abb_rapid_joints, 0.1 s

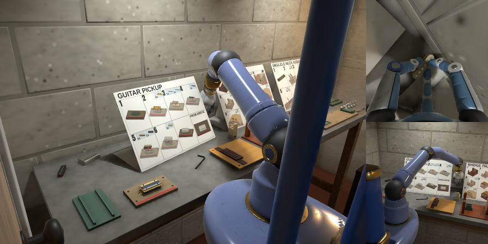R joints 7 58 -32 62 47 47 14, 720 -249 59, 43 -5 -90, 41 -88 24, 15, tips 0 -18 146, 10 6 144, -15 9 146. Torso joints 527. Base. Camera -268 526 529, 77 -52 -38, -55 -83 2
MoveAbsJ [7.4,57.9,-32.3,61.9,47.2,46.8,14.2], vmax, fine, tool0;
g_MoveTo 15.2;
Set_thumb [0.0,-17.8,146.1];
Set_index [9.9,5.8,144.2];
Set_middle [-14.6,9.5,146.1];
Set_torso [527.0];
Set_base [0.0,0.0,0.0];

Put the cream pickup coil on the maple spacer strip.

MoveAbsJ [6.3,57.4,-34.7,59.9,45.3,49.5,18.9], vmax, fine, tool0;
g_MoveTo 0.7;
Set_thumb [0.0,-14.5,144.7];
Set_index [10.4,6.3,144.5];
Set_middle [-11.4,4.6,144.9];
